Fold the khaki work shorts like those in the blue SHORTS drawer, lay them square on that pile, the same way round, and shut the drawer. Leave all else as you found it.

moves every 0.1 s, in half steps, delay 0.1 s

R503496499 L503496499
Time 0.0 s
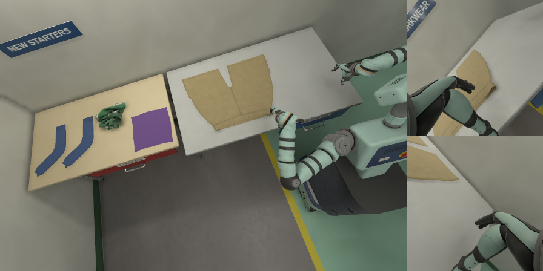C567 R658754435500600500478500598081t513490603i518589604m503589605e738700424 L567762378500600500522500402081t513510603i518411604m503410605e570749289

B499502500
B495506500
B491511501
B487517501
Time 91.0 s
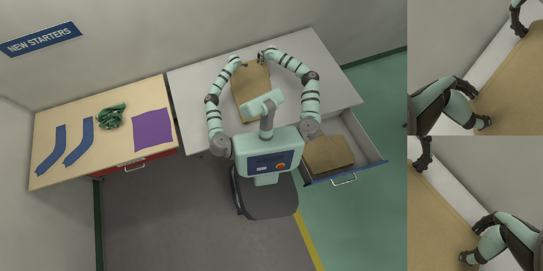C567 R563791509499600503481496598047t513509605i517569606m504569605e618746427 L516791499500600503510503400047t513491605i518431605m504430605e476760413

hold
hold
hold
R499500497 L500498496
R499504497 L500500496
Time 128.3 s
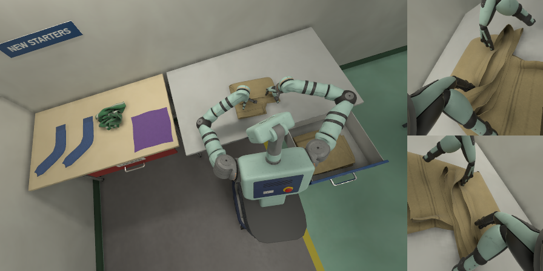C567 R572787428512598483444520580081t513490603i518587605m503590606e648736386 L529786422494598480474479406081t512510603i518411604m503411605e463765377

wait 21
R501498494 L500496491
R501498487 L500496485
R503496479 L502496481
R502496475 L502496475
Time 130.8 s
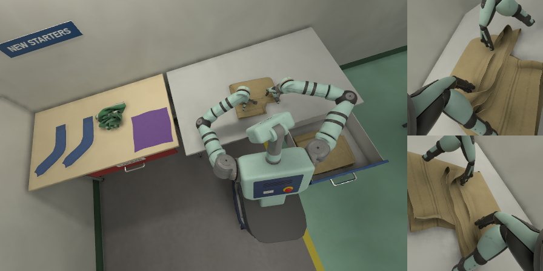C567 R573787426512598483444520580081t513490603i518587605m503590606e650736385 L529786420494598480474479406081t512510603i518411604m503411605e463765377

R502498470 L504496471
R504500467 L505496469
R506498466 L506496468e496506498
R506498468i500502499 L504496467
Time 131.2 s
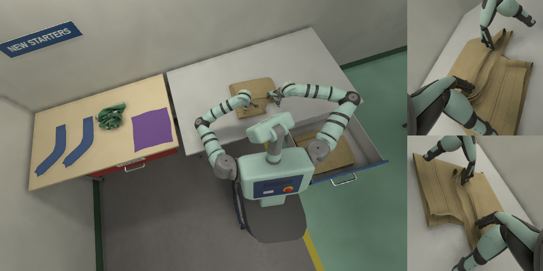C567 R574787420512598484444520580081t513490603i518587605m503590606e652735383 L530786414494598480474479406081t512510603i518411604m503411605e461764377

R504498467 L504498467
R503498464 L505496465
R505498465 L505496465
R505496469i500503499 L505496469
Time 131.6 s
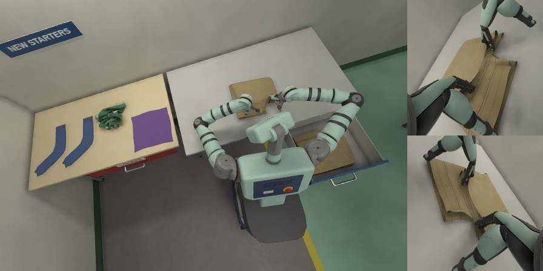C567 R575787412512598484444520580081t513490603i518586605m503590606e655734380 L531786406494598480474479406081t512510603i518411604m503411605e459762376

R503492473 L503492473
R503486477 L502488475
R502478481 L503480479
R502472486 L503474484
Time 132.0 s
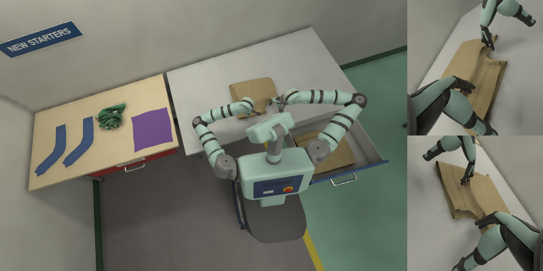C567 R576786408512598484444520580081t513490603i518588605m503590606e656733379 L532785402494598480474479406081t512510603i518411604m503411605e458760376

R500474489 L502476490
R499482493 L501482494
R499488497 L500490496
hold
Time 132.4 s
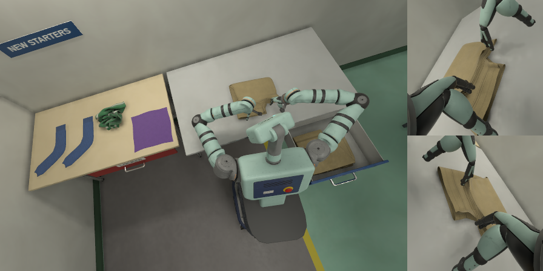C567 R576781406512598483444520580081t513490603i518588605m503590606e657730378 L532781400494598480474479406081t512510603i518411604m503411605e458755377

hold
L499496497
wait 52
R496494498 L496494498
R494488499 L491488500
R490484502 L488484501e495506498
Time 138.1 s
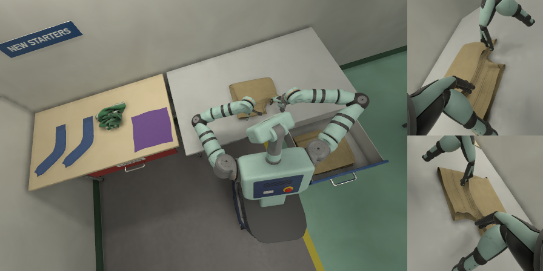C567 R576781406512598483444520580081t513490603i518588605m503590606e656730378 L532780400494598480474479406081t512510603i518411604m503411605e458754376

R488482503 L486480502
R484480506 L482480507
R483480508 L481480509
R484486511 L481484509
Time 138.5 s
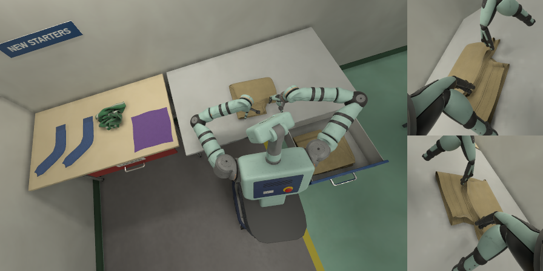C567 R573778407512598483444521580081t513490603i518588605m503590606e654729379 L529777401494598480474479406081t512510603i518411604m503411605e456754376

R486492511 L482488512
R486494516 L485494515
R486496518 L486496518
R485498519 L484498521
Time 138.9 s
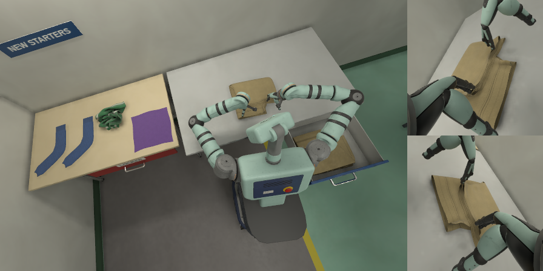C567 R570776411512598483444521580081t513490603i518588605m503590606e651729382 L525775404494598480474479406081t512510603i518411604m503411605e454753374

R486500522 L483500523
R485500524 L484500526
R487500525 L486498527e505524502
R488500521 L487500525
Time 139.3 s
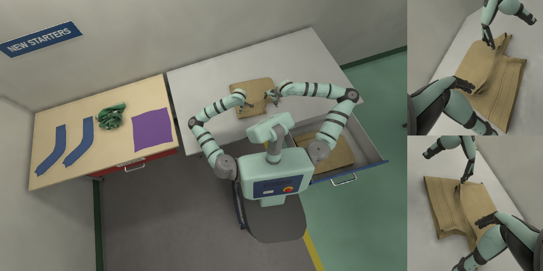C567 R566776417512598483444521580081t513490603i518588605m503590606e646730386 L521775411494598480474479406081t512510603i518411604m503411605e454757374

R491500520 L488502523
R493500516 L491500520
R495504511 L494502515
R496510509 L495508511
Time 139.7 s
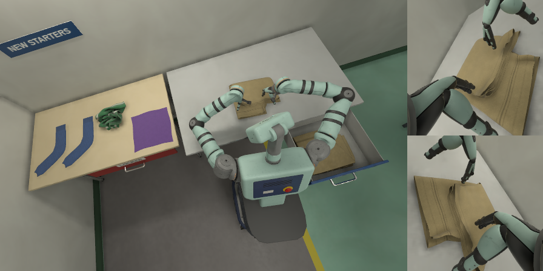C567 R564777421512598483444521580081t513490603i518588605m503590606e644731388 L519776417494598480474479406081t512510603i518411604m503411605e454759374

R497518507 L498514510
R499524506 L499522508
R499526506 L498526505
R498522504 L498526504
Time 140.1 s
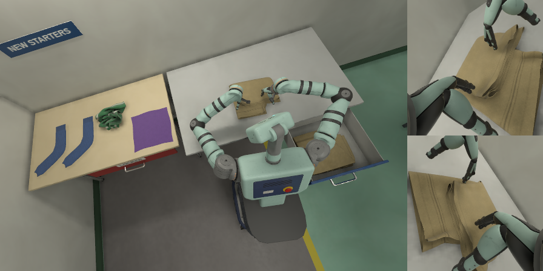C567 R564782424512598483444521580081t513490603i518588605m503590606e643735389 L518781419494598480474479406081t512510603i518411604m503411605e455763374

R499516497 L500522500
R501510487 L501516494
R504504480 L502508486
R505502474 L503502473e496514494
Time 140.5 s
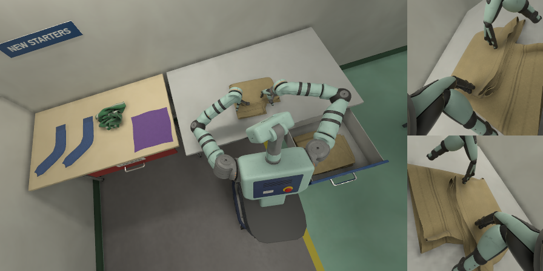C567 R564786423512598483444520580081t513490603i518588605m503590606e644736389 L518786419494598480474479406081t512510603i518411604m503411605e454766373

R505502469 L504502467
R503502469 L504502467
R502502470 L504502467
R503500473 L505502469
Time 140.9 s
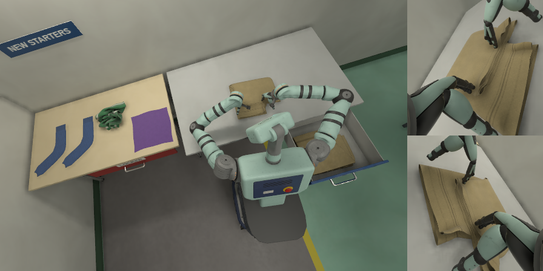C567 R565787417512598483444520580081t513490603i518588605m503590606e646735388 L519787413494598480474479406081t512510603i518411604m503411605e452767372

R504498476 L504500471
R504496482m501499500 L503496477
R501490487m501498500 L503492484
R500482489 L501484487
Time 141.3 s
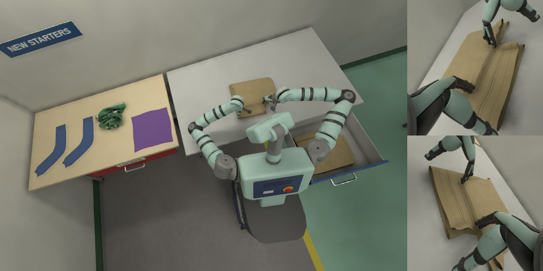C567 R566787412512598484444520581081t513490603i518588605m503591605e647734386 L520787407494598480474479406081t512510603i518411604m503411605e450765371

R501474492 L502476490
R501470494 L501470492
R501470494 L501468494
R502476496m500501500 L502474496
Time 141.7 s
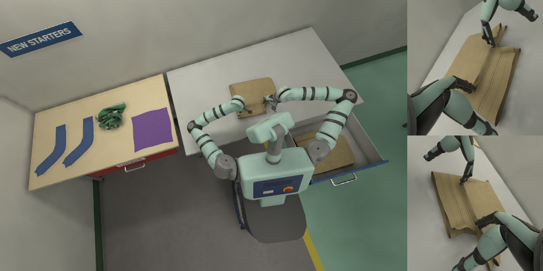C567 R566782411512598483444520580081t513490603i518588605m504589605e648731385 L520782405494598480474479406081t512510603i518411604m503411605e450760371

R501482498 L501480498
hold
R498494499
L501496498
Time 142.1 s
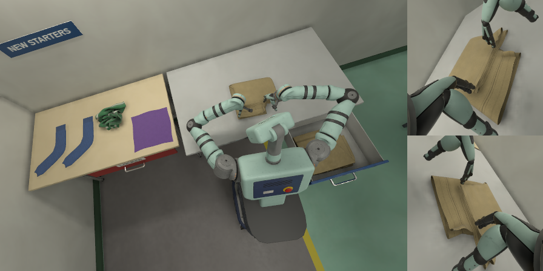C567 R566780411512598483444520580081t513490603i518588605m504590605e648730385 L520780405494598480474479406081t512510603i518411604m503411605e450758372

hold
L499496497
hold
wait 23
R503496508500504500500t500501500m500499500 L501494507501498498500t500499500i500501500e509512504
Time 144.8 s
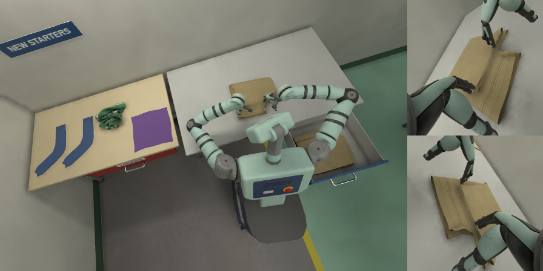C567 R566779411512598483444520580081t513490603i518588605m504590605e647730385 L520779405494598480474479406081t512510603i518411604m503411605e450758372

R504492519500506500500t500502501i500499500m500497500 L500492520501494498500t500498501i500503501m501502500e512512508
R507490534500510500500e494496504 L501490533502492501500e517504510
R508490545502512501500t500504501i500498500 L500490544502490501500t500497501i500503501e523502512
R509488554504514502500t500505502i500501500m499500500 L501488551503486499500t500495501i500503501e527504514
